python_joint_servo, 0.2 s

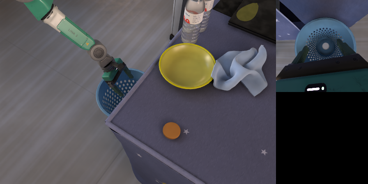R joints 99 13 -135 47 -30 -11 -124, 303 37 403, 51 10 -85, 20 -98 0, 96. Torso joints 165. Camera 748 -438 1384, -33 41 -85, 82 57 -4
arm.servo_j([1.727, 0.226, -2.364, 0.818, -0.520, -0.192, -2.161])
arm.gripper.move(0.096)
torso.move(0.165)

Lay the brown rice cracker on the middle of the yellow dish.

arm.servo_j([1.713, 0.341, -2.469, 1.009, -0.386, -0.317, -2.143])
